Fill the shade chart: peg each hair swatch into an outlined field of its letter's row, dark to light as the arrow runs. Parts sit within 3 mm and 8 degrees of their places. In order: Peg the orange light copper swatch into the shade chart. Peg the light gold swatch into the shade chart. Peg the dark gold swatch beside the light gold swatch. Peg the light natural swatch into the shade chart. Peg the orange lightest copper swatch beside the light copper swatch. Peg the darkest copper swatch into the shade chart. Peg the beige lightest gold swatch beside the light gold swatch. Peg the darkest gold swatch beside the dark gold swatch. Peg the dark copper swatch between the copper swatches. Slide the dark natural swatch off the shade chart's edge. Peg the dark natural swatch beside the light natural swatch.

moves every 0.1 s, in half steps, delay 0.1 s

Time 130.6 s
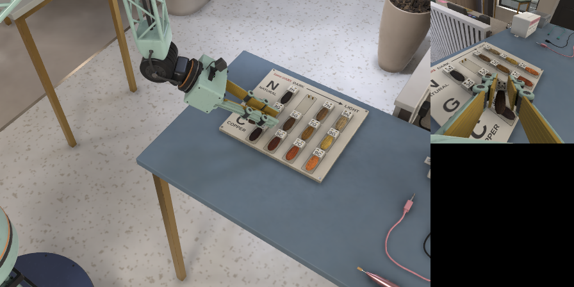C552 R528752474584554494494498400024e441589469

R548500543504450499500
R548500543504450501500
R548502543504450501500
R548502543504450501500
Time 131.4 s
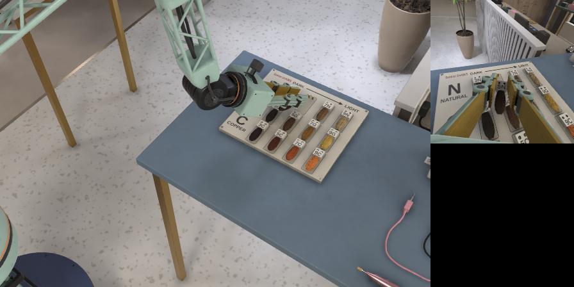C552 R548752492571555545554499416024e457592443

R542506537504456501500
R536508530504462501500
R528510523502468501500
R524510517502476501500
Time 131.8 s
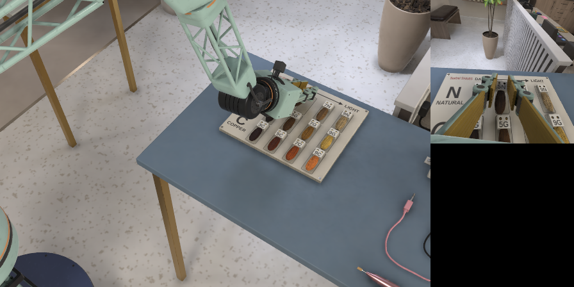C552 R556753499555555563575499434024e464598433

R516508510502484501500
R509506505
R503502503501496498500
hold
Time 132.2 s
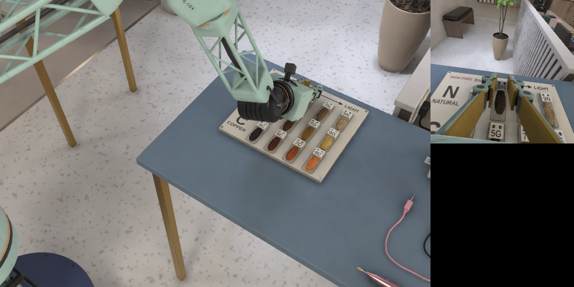C552 R559755501549555568581500442024e468602429

hold
hold
R500508500
R500516500
R502520501
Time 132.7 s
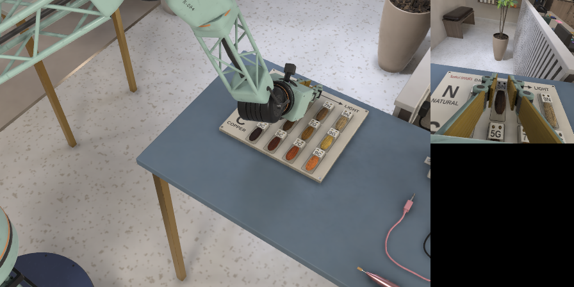C552 R559755501548555568582500442024e468603429

R500518500
R500514500
R500512500
R500514500
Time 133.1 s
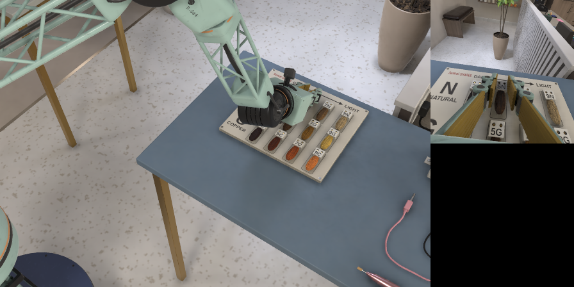C552 R559759502548555568582500442024e470606429

R501518503
hold
R501504503
hold
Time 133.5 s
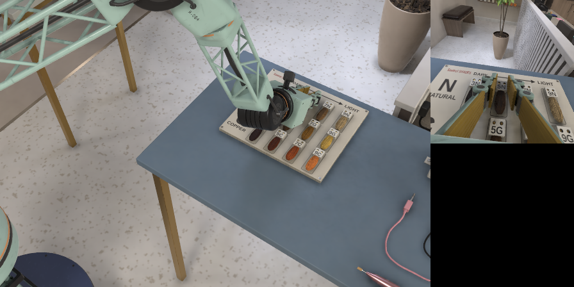C552 R559761501549555568582499442024e470608430

hold
R501504503502500501515
hold
hold
hold
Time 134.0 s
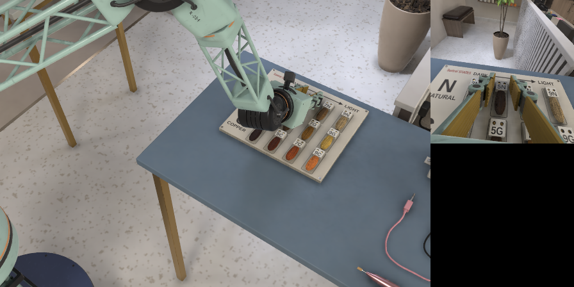C552 R559762502548554568582500442040e471609430

R500494500
R500484500
R498464495
R492448486
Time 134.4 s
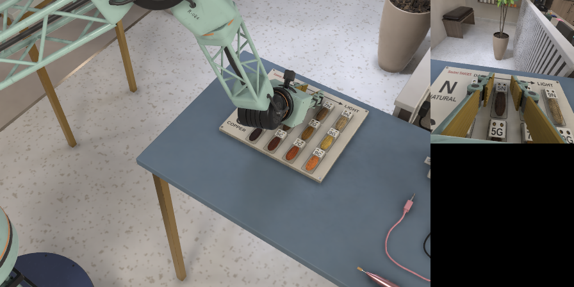C552 R559759501549554569582500442040e470606429

R484430475
R473422463
R467418452
R464422448
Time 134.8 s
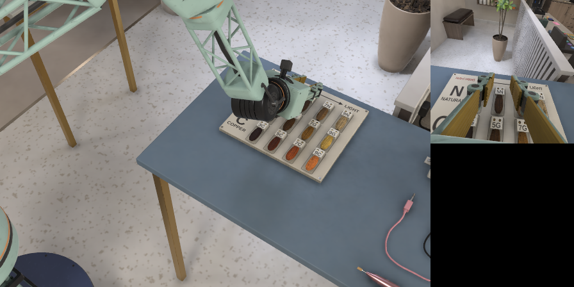C552 R555745496549554568581500442040e465595426

R466434453
R472446460
R479460469
R487474483
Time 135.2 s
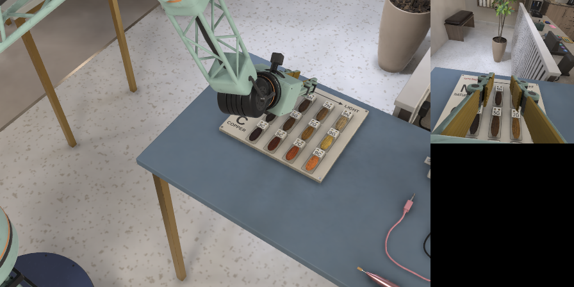C552 R549732486549554568581500441040e458581418

R495486492
hold
R499500497
hold
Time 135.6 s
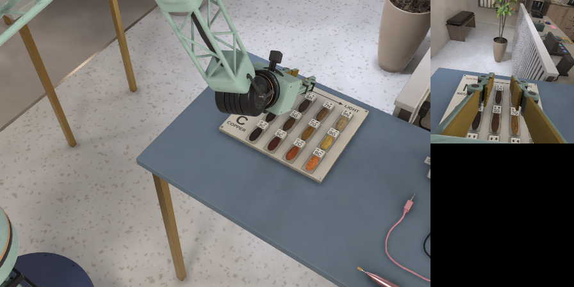C552 R547729484549554568581500442040e456577416

hold
hold
hold
hold
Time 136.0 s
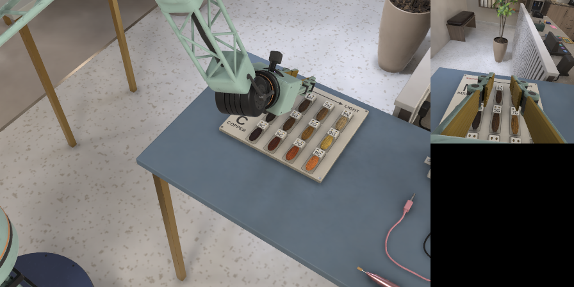C552 R547729484548554569582500442040e456577415

hold
hold
hold
hold
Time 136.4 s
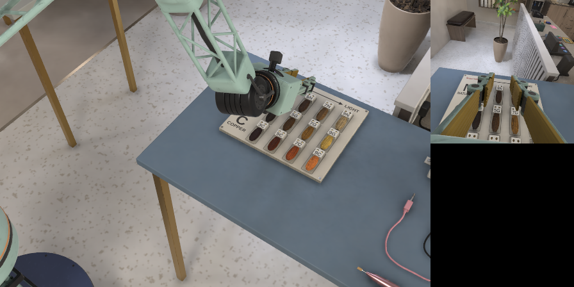C552 R547729484548554569582500442040e456577415

done
